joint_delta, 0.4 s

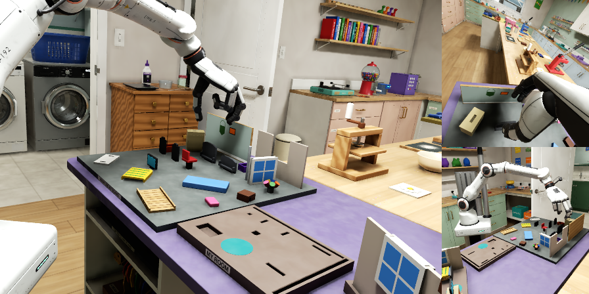R joints -64 36 66 -48 59 58, 463 683 157, -2 20 -98, 99 16 1, 74, tips 22 19 177, 33 114 178, 9 114 178, -14 57 94, -31 55 84. Torso joints 403. Base. Camera 473 -488 378, 2 97 -26, 100 1 10

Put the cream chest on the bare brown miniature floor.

R439599359466578510501t500500500i500500500m501500500r500500500l500500500 B500500500
